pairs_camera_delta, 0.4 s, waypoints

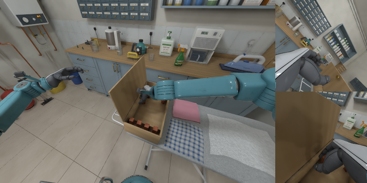R 17 47 532, -43 64 63, 11 -66 74, 13, tips 15 27 124, 15 67 125, 7 44 74. L -309 -92 464, 98 -1 -18, -13 68 -72, 47, tips 15 -16 124, 21 -78 126, 4 -78 125. Base. Head 6 43. Camera 1397, 0 -73 -68

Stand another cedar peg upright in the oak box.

R: position x=+26 y=-32 z=+52 rotation rx=+1.7 ry=-8.6 rz=-3.6 grip=+1 thumb thumb_x=+0 thumb_y=+0 thumb_z=+0 index index_x=+0 index_y=+0 index_z=+0 middle middle_x=+0 middle_y=+0 middle_z=-1 | L: position x=+0 y=+0 z=+0 grip=-1 thumb thumb_x=+0 thumb_y=+0 thumb_z=+0 index index_x=+0 index_y=-1 index_z=+0 middle middle_x=+0 middle_y=+0 middle_z=+0 | base forward=+0 left=+0 turn_left=+0.0
